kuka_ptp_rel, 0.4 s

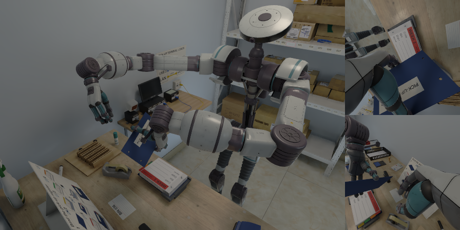R joints 95 59 -74 75 117 -76 -16, 737 -371 370, -27 30 -92, 78 62 -3, 25, tips 21 35 153, 34 81 155, 9 81 154. L joints 91 18 -80 83 -68 78 -8, 661 -203 287, 0 -90 -43, 50 -37 78, 119, tips 22 26 144, 30 -142 147, 6 -140 149. Torso joints 559. Base. Camera 1176 430 916, -63 -57 -52, -67 74 1

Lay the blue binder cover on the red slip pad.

R: PTP_REL {A1 -1.55, A2 8.07, A3 -4.19, A4 7.01, A5 -10.33, A6 10.04, A7 12.02}
R: GRIP(36.7)
R: SET_thumb({thumb_x 0.0, thumb_y -1.7, thumb_z 0.0})
R: SET_index({index_x 0.0, index_y 2.1, index_z 0.0})
R: SET_middle({middle_x 0.0, middle_y 2.2, middle_z 0.0})
L: PTP_REL {A1 2.78, A2 -3.33, A3 -6.51, A4 -1.34, A5 0.47, A6 3.88, A7 23.69}
L: SET_thumb({thumb_x -0.4, thumb_y 1.2, thumb_z 0.0})
L: SET_index({index_x -0.6, index_y -1.8, index_z 0.2})
